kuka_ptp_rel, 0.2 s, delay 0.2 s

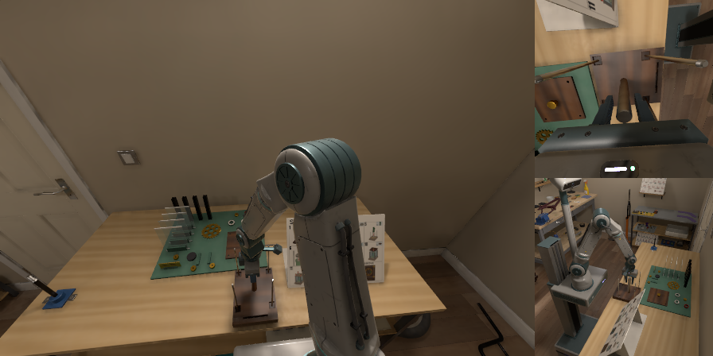R joints -16 21 13 134 -10 26 -54, 373 164 148, 0 1 -100, -100 -1 0, 38. Torso joints 600. Base. Camera 12 142 811, 83 -7 -55, -9 -100 0

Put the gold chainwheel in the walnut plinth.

PTP_REL {A1 1.19, A2 -2.75, A3 1.26, A4 -0.48, A5 1.36, A6 3.17, A7 -1.21}
